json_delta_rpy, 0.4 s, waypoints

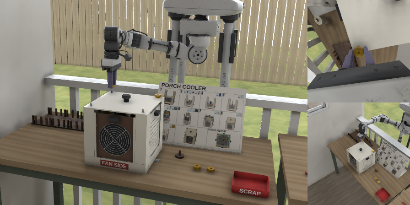R 738 -295 283, 0 0 -100, 100 0 0, 29. Base. Camera 2144 283 658, -92 -25 -29, -27 96 3

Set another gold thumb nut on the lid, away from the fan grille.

{"arm": {"position": {"x": -0.1, "y": -0.2, "z": -18.6}, "rotation": {"roll": 0.0, "pitch": -0.1, "yaw": -0.5}, "grip": 0.21}, "base": {"forward": 0.1, "left": 0.3, "turn_left": 0.0}}
